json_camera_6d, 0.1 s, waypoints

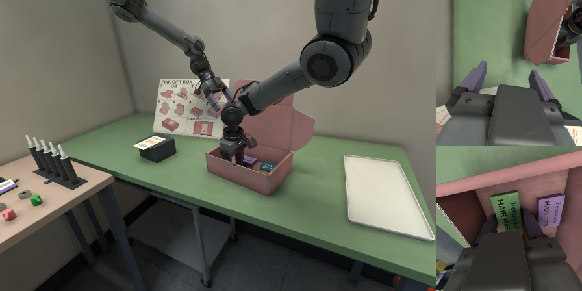R 57 82 791, 5 89 46, 65 -38 66, 58. L 30 -177 947, 54 84 -5, -65 38 -66, 94. Base. Camera 445, -7 -89 -44
{"right": {"position": [0.057, 0.082, 0.791], "rotation": [-0.760, -0.265, 0.594, 0.649, -0.376, 0.662], "gripper": 0.058}, "left": {"position": [0.030, -0.177, 0.947], "rotation": [0.532, -0.391, -0.751, -0.652, 0.377, -0.658], "gripper": 0.094}, "base": [0.000, 0.000, 0.000]}

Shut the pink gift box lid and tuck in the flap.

{"right": {"position": [0.053, 0.040, 0.770], "rotation": [-0.759, -0.263, 0.596, 0.649, -0.374, 0.663], "gripper": 0.058}, "left": {"position": [0.037, -0.166, 0.946], "rotation": [0.537, -0.390, -0.748, -0.649, 0.376, -0.661], "gripper": 0.094}, "base": [0.000, 0.000, 0.000]}
